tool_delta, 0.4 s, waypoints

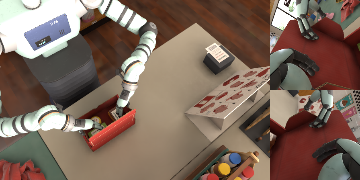R -166 919 261, 20 97 -17, 98 -18 10, 61, tips 10 1 104, 18 75 106, 4 76 105. L -37 920 352, 9 97 -24, 43 18 89, 41, tips 11 -11 104, 17 -65 105, 3 -65 105. Base. Camera 1123, 1 90 44, 100 -1 0

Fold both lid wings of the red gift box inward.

R479490482502504499504t502498500i500505500m500504500 L478511482499504500535t503520499i500484500m500484500 B500500500
